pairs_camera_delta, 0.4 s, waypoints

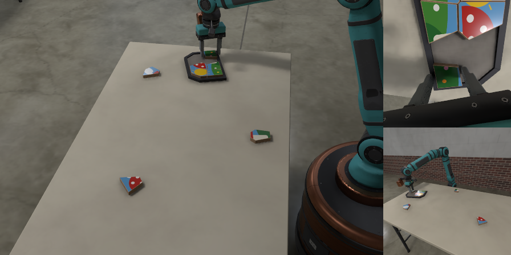R 77 -308 1920, 1 78 62, -97 16 -18, 59. Camera 1777, -1 -78 -63

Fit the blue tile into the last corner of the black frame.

position x=-1 y=-6 z=-5 rotation rx=+0.1 ry=-0.1 rz=-0.3 grip=+5
